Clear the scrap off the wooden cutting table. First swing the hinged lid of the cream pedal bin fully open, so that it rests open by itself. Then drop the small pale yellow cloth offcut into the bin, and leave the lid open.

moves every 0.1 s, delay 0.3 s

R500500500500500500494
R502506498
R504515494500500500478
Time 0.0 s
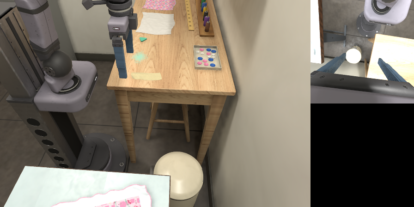C548 R479607398500600499508501600128e408551423

R507527489500501500500
R509537486500502500460
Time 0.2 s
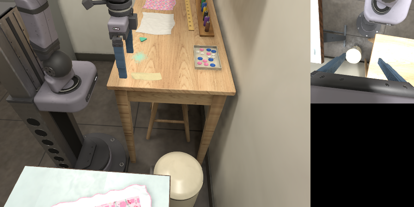C548 R479607398500600499508501600128e408551423

R510544484500502500476
R510546483500502500470
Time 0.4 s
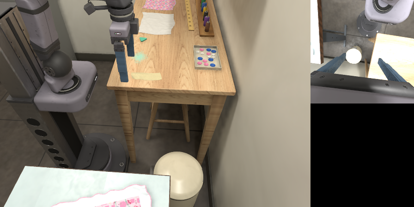C548 R480611396500600499508501600124e409551423

R509547483500503499500
R508548483500503499476
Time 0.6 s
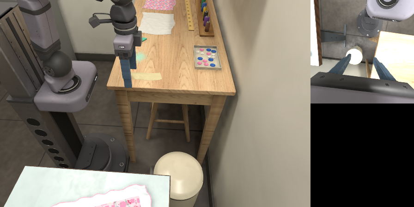C548 R482620392500600499510501600084e411551422

R507549484500503499500
R507550485499503500480
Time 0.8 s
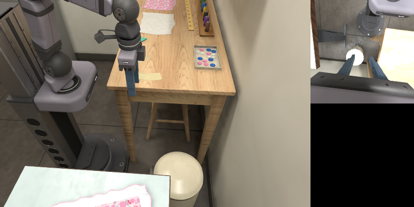C548 R484631389499600500511500599058e415551420

R505550485499503500500
R503549486500503499487
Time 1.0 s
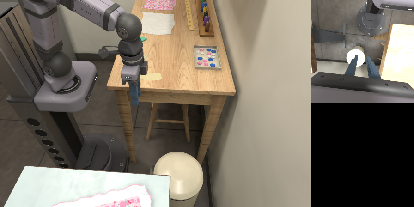C548 R486641385500600500514500599034e418552418

R502549486500503499500
R501550487499503500500
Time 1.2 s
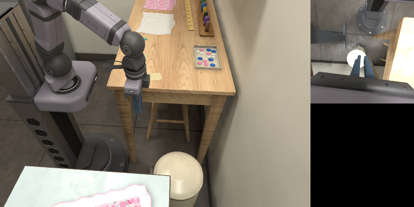C548 R487652382499600500516500599013e423553415

R500551488499502499500
R499550488498501497500
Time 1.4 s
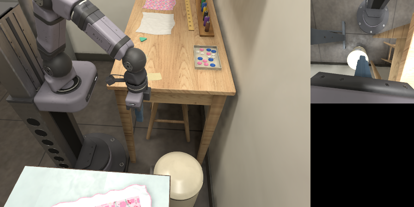C548 R488663379500600500518500598000e428555412

R497550489496500495500
R496550490494498492500
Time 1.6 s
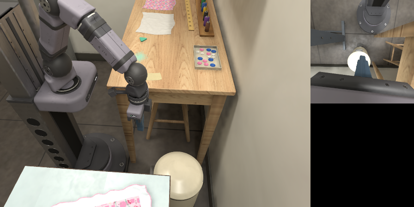C548 R488674376500600500520500598000e434558408

R496550491493498490500
R495550491492498488500
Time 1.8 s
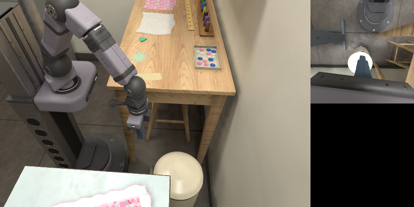C548 R488683374501600499520500598000e439561404

R493550492490498487500
R491548494489498487500
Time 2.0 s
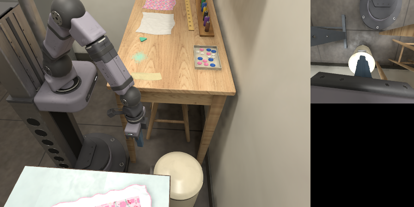C548 R487697371508599494519504598000e442564401

R490548496489499487500
R490547497490500488500
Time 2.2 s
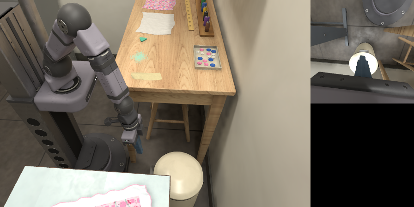C548 R486708370517598489518508598000e446568397

R491545498491500489500
R494543499492500491500
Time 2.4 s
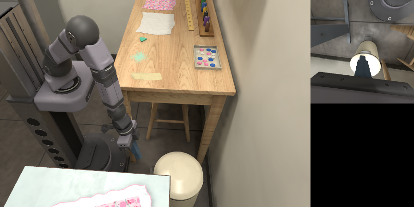C548 R484719369526595481517514597000e451575392

R496535499494500493500
R499525499496500495500
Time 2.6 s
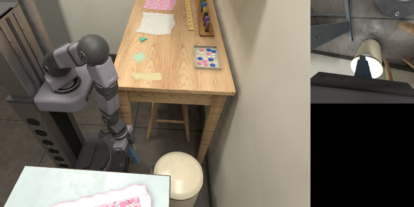C548 R481730369534591475519519596000e458586386

R500514499
R500507500
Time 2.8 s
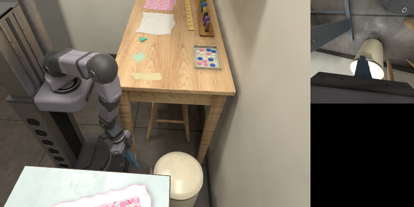C548 R480739369539587470520523595000e463599382

hold
hold
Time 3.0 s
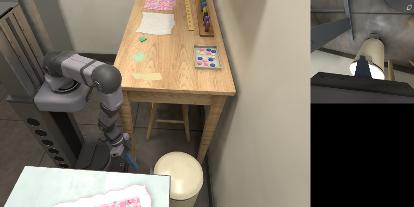C548 R480744368542585468521525595000e465608380

R502501500
R507509501500500498500
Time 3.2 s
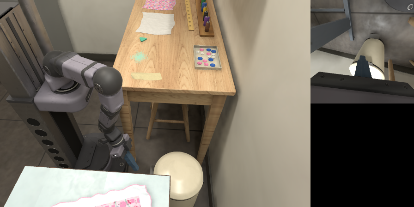C548 R480744368542585468521525595000e465610380

R512518502499500496500
R516523503499500494500
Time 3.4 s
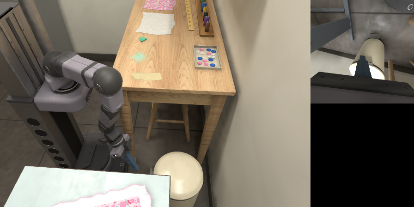C548 R480744368542585468521525595000e465610380

R519525503499500493500
R520526502499500493500
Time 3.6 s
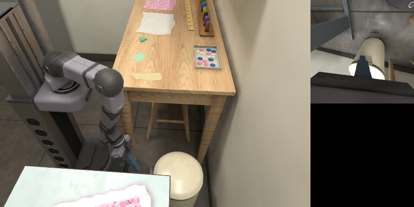C548 R482747369544584468522525594000e466612380

R519525501499500493500
R516521500500500495500
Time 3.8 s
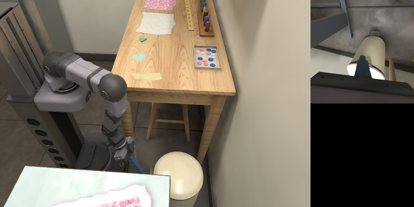C548 R486752369548581467523524594000e468619381

R514516500
R511505500500500499500
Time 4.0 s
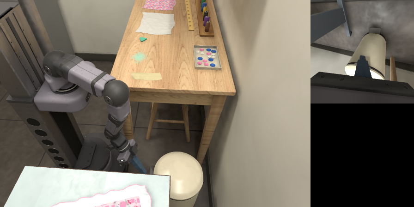C548 R490758369552578466524524594000e469627383

R507495500
R504486500
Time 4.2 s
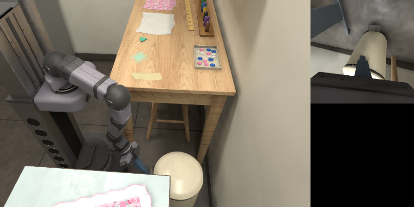C548 R494763369554577466525523594000e469633384

R501481500
R500476500
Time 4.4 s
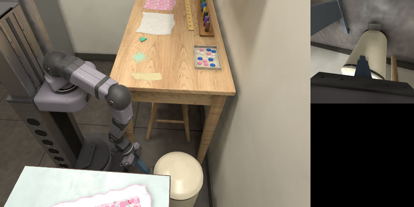C548 R496763369555577466525523594000e470635385

R502471499
R505464499
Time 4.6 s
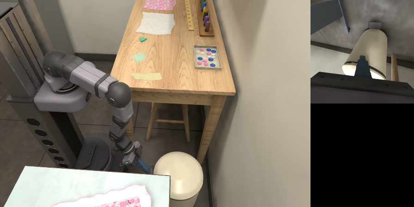C548 R496760369555577466525523594000e471632386

R508458499501499499500
R512454499
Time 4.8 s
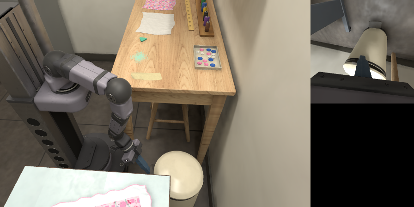C548 R496754369555577466525523594000e471627386

R515453499
R520454499501499499500
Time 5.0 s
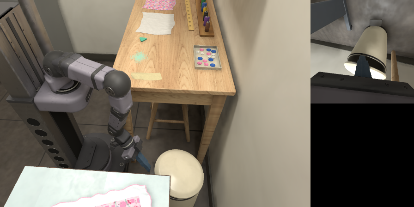C548 R497746369555577467525523594000e471619386

R524456498
R527458498501499499500
